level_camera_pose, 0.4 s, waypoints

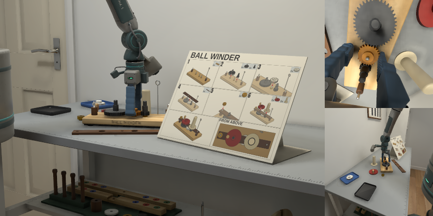R -95 319 1759, 1 100 5, 22 -5 97, 62. Base. Camera 367, 0 18 98, 100 1 0
R476580690501600505522495597062 B500500500

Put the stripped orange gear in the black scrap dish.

R476580690501600505522495597040
